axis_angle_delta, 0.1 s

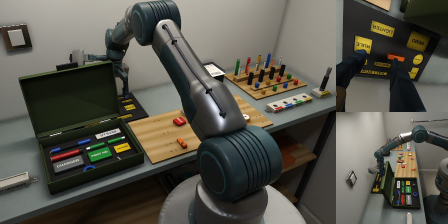R 746 69 929, 0 21 -98, 0 98 21, 61. Base. Camera -265 309 1572, 73 -37 -57, -44 -90 2

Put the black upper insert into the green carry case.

position: 0.5 0.5 -0.1; rotation: -0.07 0.85 0.53 2.8
base: 0.0 0.0 0.0
